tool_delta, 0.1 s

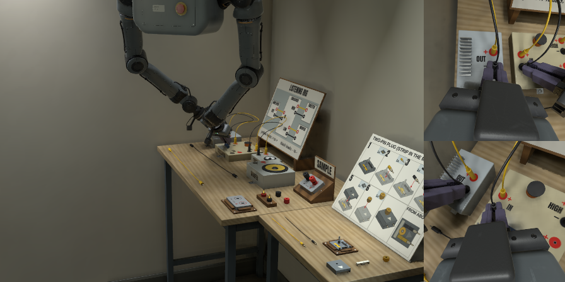R 74 704 2475, 36 70 62, 86 1 -51, 10. L 40 688 2562, 70 71 11, 16 -1 -99, 10. Base. Camera 1580, 0 27 96, 100 0 0

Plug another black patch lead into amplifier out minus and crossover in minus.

R499500500500500500516 L498501501499500499516 B500500500
